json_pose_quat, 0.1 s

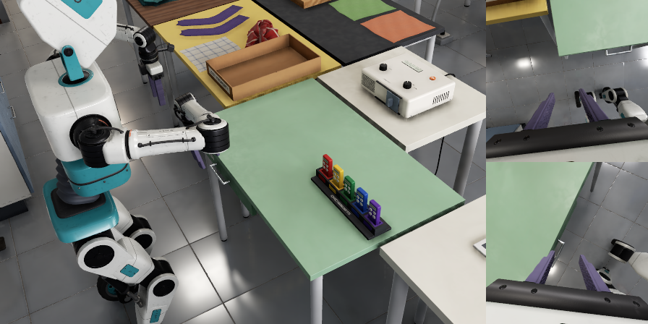R 411 -51 817, 18 1 -98, -93 -32 -17, 62. L 360 283 911, 0 0 -100, 0 -100 0, 62. Base. Camera -22 -1417 1999, 29 70 -65, 89 -45 -9
{"right": {"position": [0.411, -0.051, 0.817], "rotation": [0.054, -0.809, 0.582, -0.070], "gripper": 0.062}, "left": {"position": [0.360, 0.283, 0.911], "rotation": [0.001, 1.000, 0.001, 0.001], "gripper": 0.062}, "base": [0.000, 0.000, 0.000]}

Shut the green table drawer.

{"right": {"position": [0.399, -0.103, 0.838], "rotation": [0.029, -0.886, 0.459, -0.057]}}
